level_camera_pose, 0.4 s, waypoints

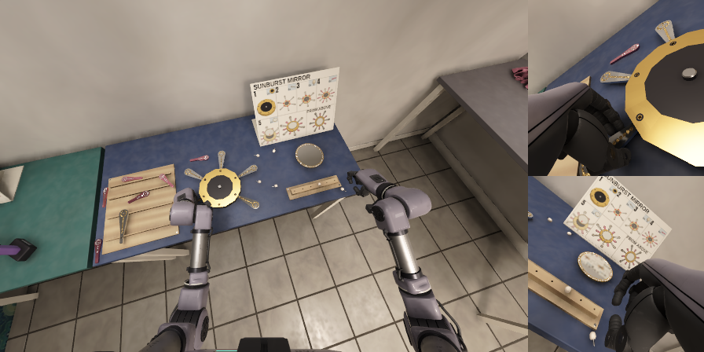R 352 652 250, -3 99 13, -25 -14 96, 4, tips 15 33 108, 22 60 110, 5 43 74, -11 40 66, -27 38 60. L -311 775 219, -2 100 -1, 49 0 -87, 26, tips 15 -25 124, 22 -66 126, 5 -67 126, -12 -43 56, -28 -40 50. Base. Head 0 66. Camera 786, 0 91 41, 100 0 0
R588663313497599513475486596004t500500500i500500500m500500500r500500500l500500500 L422694305498600499549500413026t500500500i500500500m500500500r500500500l500500500 B500500500 E500500

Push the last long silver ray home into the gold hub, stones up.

Rl500499499 L422692305498600499550500413028i500497500m500499500r500503508l500502508 B500501500
